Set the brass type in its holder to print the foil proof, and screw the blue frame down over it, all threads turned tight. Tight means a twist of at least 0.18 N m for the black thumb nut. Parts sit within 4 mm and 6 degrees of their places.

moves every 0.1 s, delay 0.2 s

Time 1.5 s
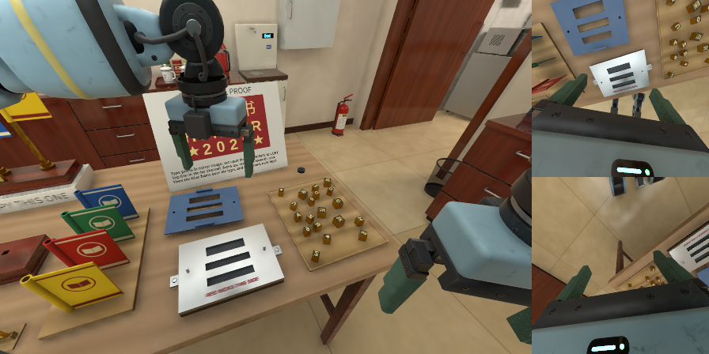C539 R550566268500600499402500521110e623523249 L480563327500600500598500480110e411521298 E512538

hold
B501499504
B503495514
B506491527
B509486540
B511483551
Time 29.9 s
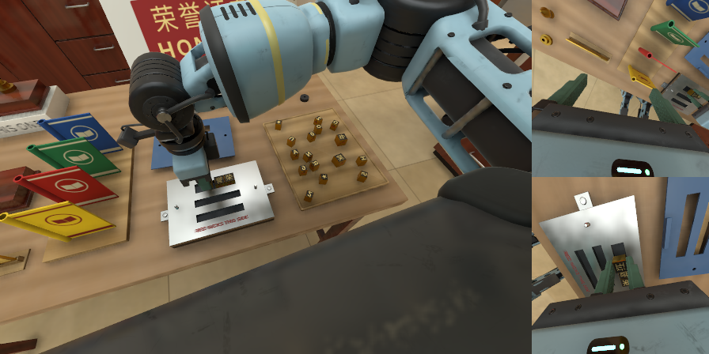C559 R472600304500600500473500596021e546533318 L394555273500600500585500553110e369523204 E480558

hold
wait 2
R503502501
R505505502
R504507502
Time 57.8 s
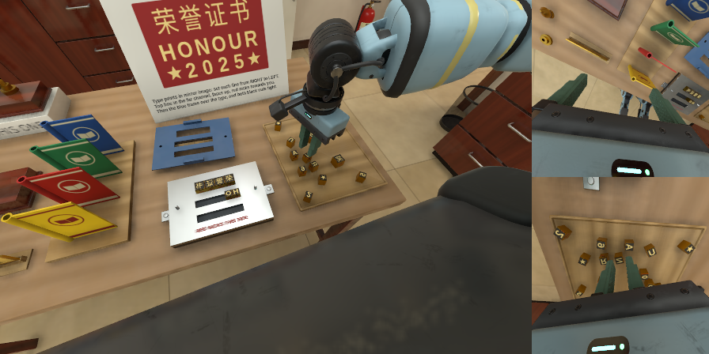C559 R529601325500600500443500582020e604534313 L394556273500600500585500553110e369523204 E480558

R500501500
hold
hold
hold
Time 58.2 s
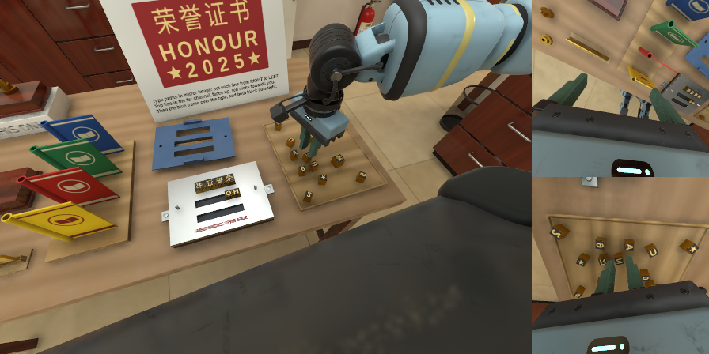C559 R529602325500600500444500583020e604534313 L394556273500600500585500553110e369523204 E480558

hold
R500504499
R500508498
R500509498
R500508499
R501507500
R501507501
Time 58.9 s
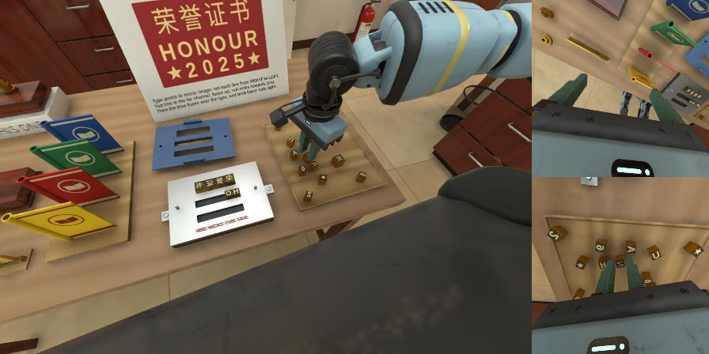C559 R529605324500600500444500583020e603536313 L394556273500600500585500553110e369523204 E480558

R500505501
R500502500500500500492
hold
hold
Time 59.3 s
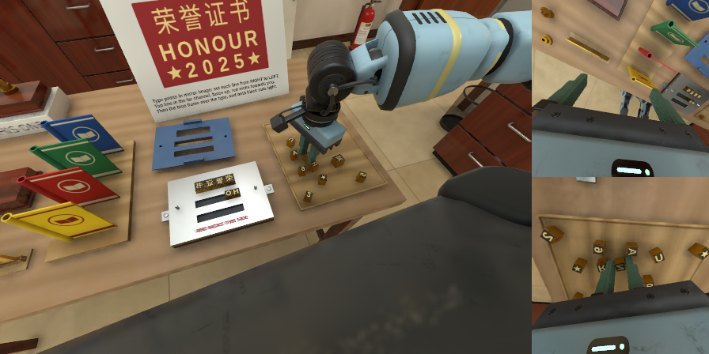C559 R529607325500600500444500583020e603537313 L394556273500600500585500553110e369523204 E480558

hold
R500499500500500500495
R500493500
R499485500
R498479499
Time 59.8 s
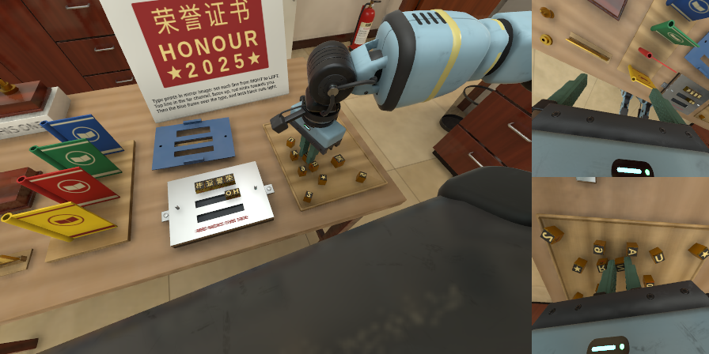C559 R529606325500600500444500583015e604536313 L394556273500600500585500553110e369523204 E480558

R495478497500501500500
R483484490500503500500
R469491483500506500500e474489510
R458496477500508500500e460489513
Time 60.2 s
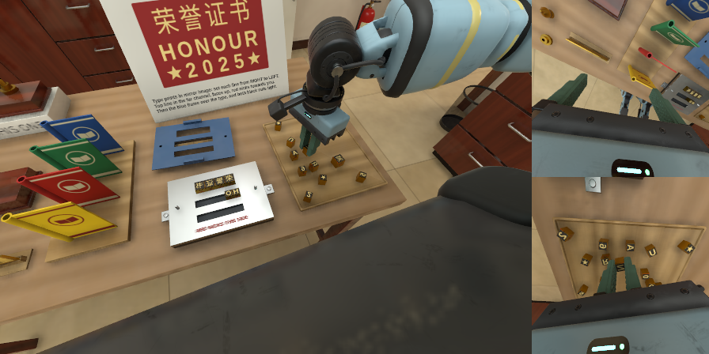C559 R526598323500600500445500584015e601533314 L394556273500600500585500553110e369523204 E480558

R451498473500509501500
R449499470500509501500
R449500470500509501500
R449501471500509500500e442495503
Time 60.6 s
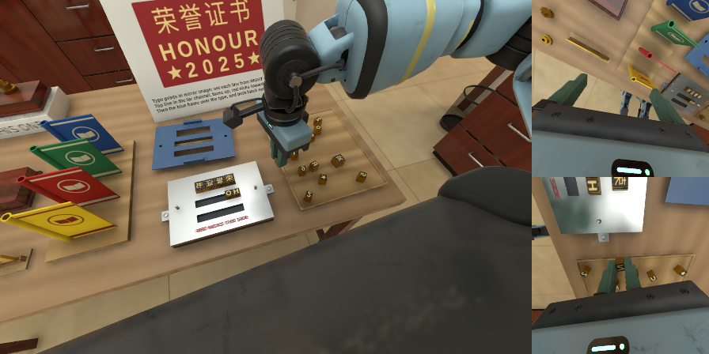C559 R506596311500600500457500590015e581530319 L394556273500600500585500553110e369523204 E480558

R450500472500509500500
R458499476500508501500
R469500482500506501500
R481507489
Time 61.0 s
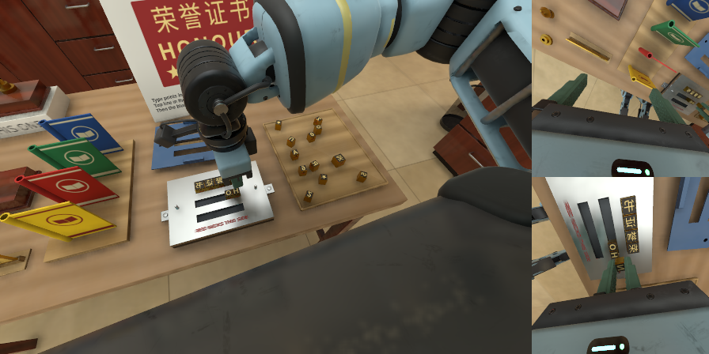C559 R485596299501600501469500595015e557528319 L394556273500600500585500553110e369523204 E480558

R489511494499502501500
R495511498
R499508500500500500500
hold
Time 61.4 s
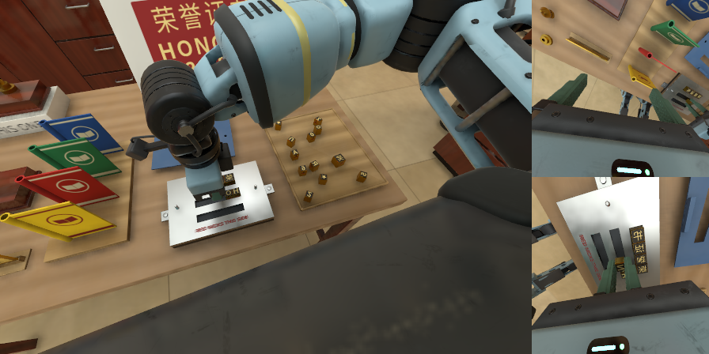C559 R479600296500600500473500596015e551530318 L394556273500600500585500553110e369523204 E480558

R500502500
hold
R500501500
hold
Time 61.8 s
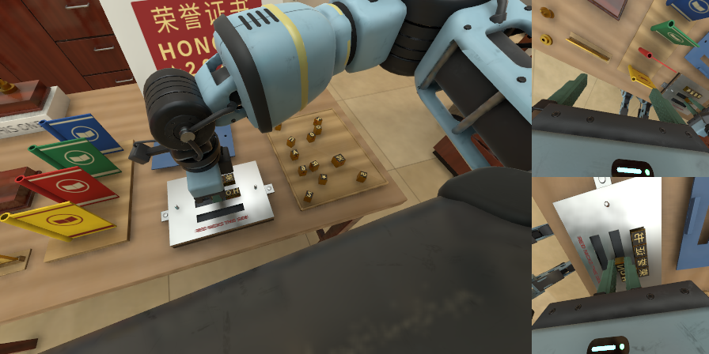C559 R479601296500600500473500596015e550531318 L394556273500600500585500553110e369523204 E480558

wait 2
R503502501
R505504502
R504506502
R502507501
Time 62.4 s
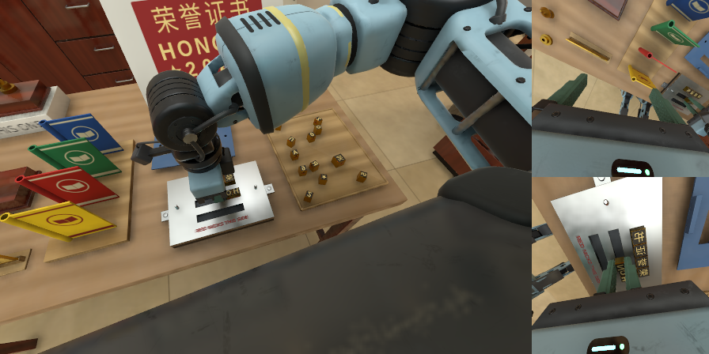C559 R480602297500600500473500596015e551532319 L394556273500600500585500553110e369523204 E480558

R501507500
R501505500
hold
R501501500
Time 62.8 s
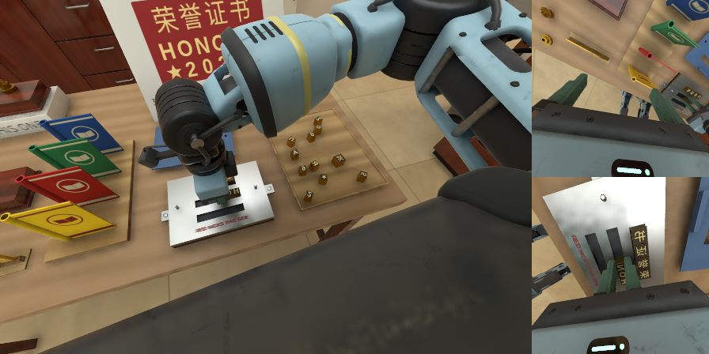C559 R480605297500600500473500596015e552533319 L394556273500600500585500553110e369523204 E480558

R501501500
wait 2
R501501500500501500510
R501501500500501500508
R500501500500500500500
hold
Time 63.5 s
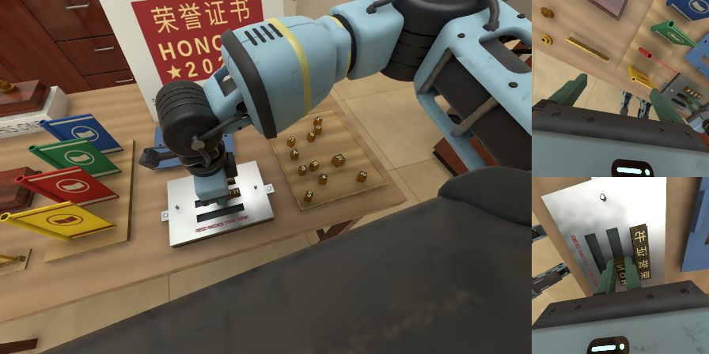C559 R480605297500600500474500596024e552533319 L394556273500600500585500553110e369523204 E480558

R500496500
R500489500
R502486502500501500500
R506486505500504500500
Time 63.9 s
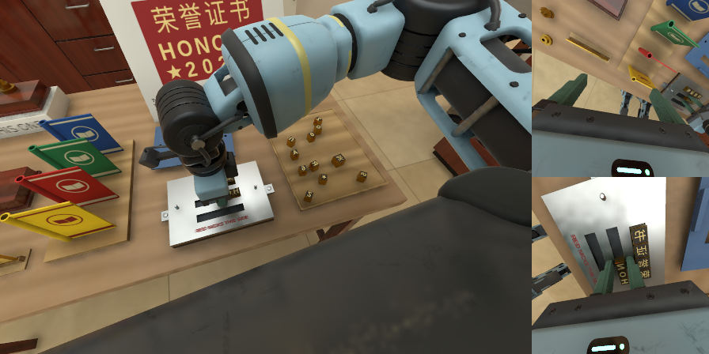C559 R480603297500600500473500596023e552532319 L394556273500600500585500553110e369523204 E480558

R514490512500511500500e517489501
R524495522500520500500
R533498530500528500500
R541500535500533500500
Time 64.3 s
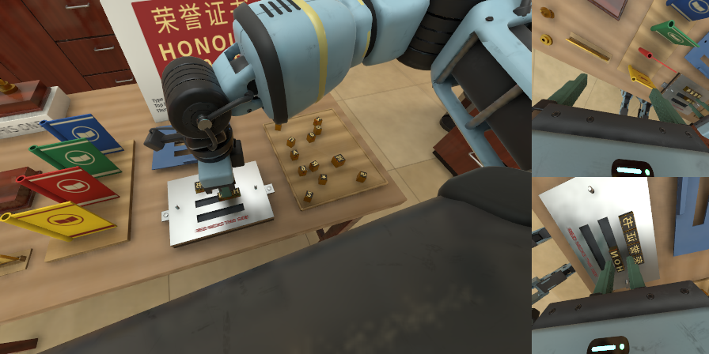C559 R486599302500600500490500600023e560529320 L394556273500600500585500553110e369523204 E480558

R544500539500536500500
R545500539500537500500
R545499539500536500500e543500493
R545499539500536500500e539499491
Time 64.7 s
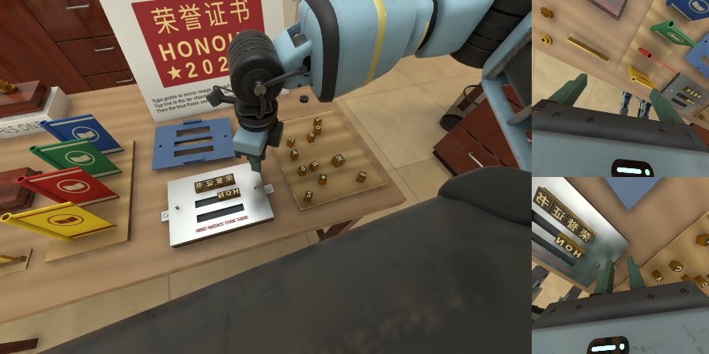C559 R505599318500600500543500590023e581530319 L394556273500600500585500553110e369523204 E480558

R544499539500537500500e536501490
R544500539500537500500e533501489
R542499538500534500500
R539499533500531499500
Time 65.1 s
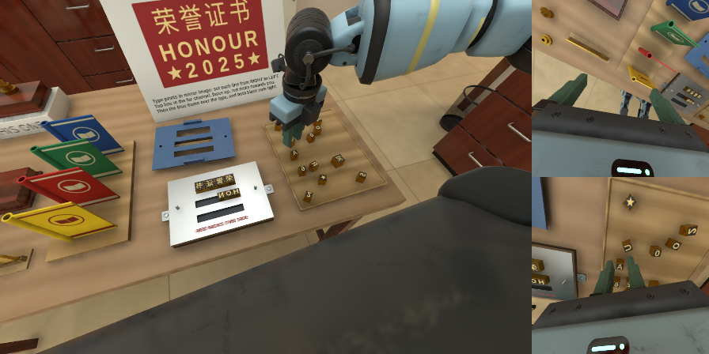C559 R525599336499600500585501553023e597530315 L394557273500600500585500553110e369523204 E480558

R530501526500525499500
R519503518501516500500
R511505510501509500500
R505506504
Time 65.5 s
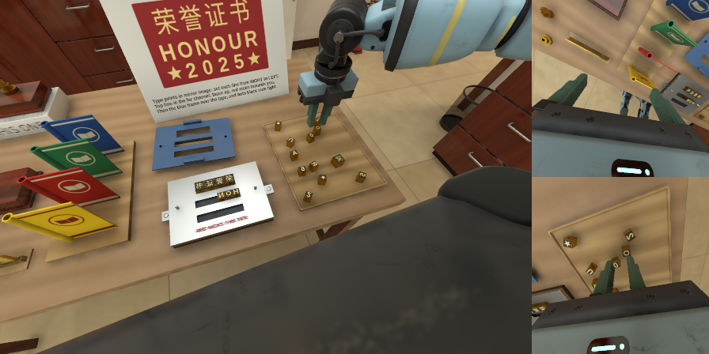C559 R539600348499600500599501517023e605532312 L394557273500600500585500553110e369523204 E480558

R501505501
R500503500
R500502500500500500500
hold
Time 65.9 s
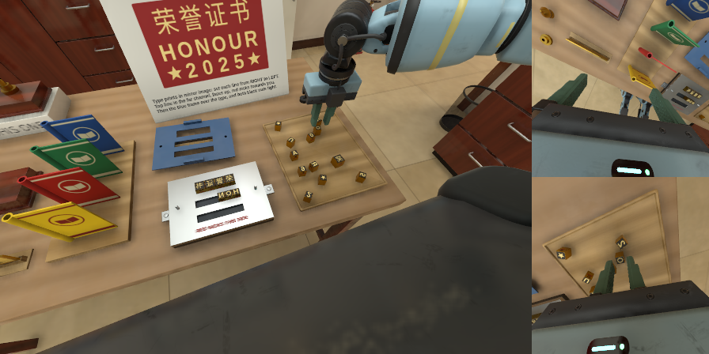C559 R539602348500600500599500515023e605533312 L394557273500600500585500553110e369523204 E480558

hold
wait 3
R500505499500499500500
R500511498500498500500
R500513498
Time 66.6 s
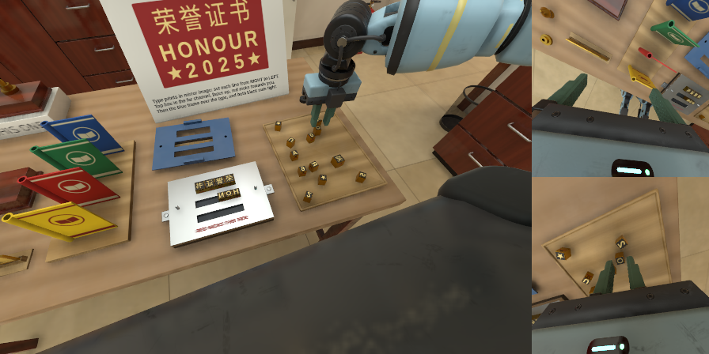C559 R539603348500600500599500515023e605534312 L394557273500600500585500553110e369523204 E480558

R499511499
R499507500
R500503501
hold
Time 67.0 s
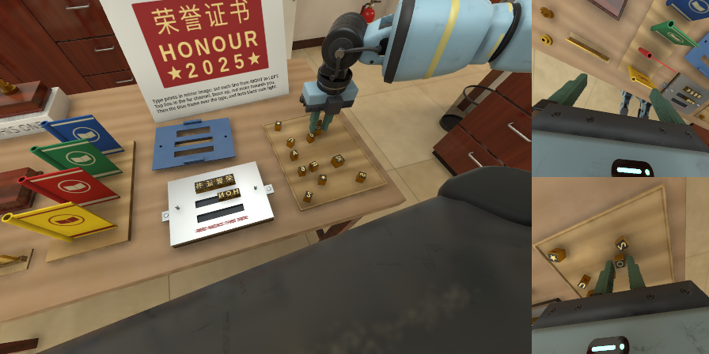C559 R539607348500600500599500517023e605536312 L394557273500600500585500553110e369523204 E480558

R500501500
R500501500500500500489
R500500500
hold
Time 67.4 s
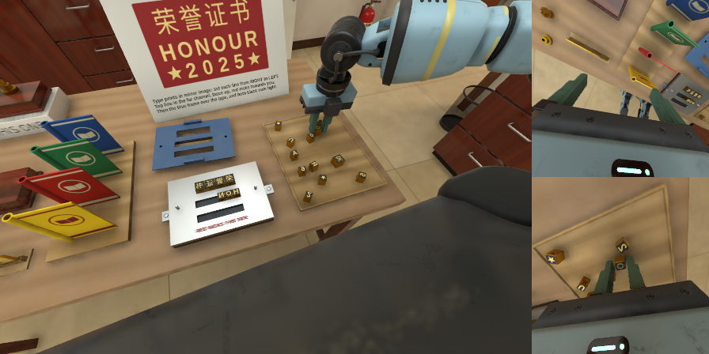C559 R539608348500600500599500517023e605536312 L394557273500600500585500553110e369523204 E480558

hold
R500498500
R500493500500500500495
R500487500
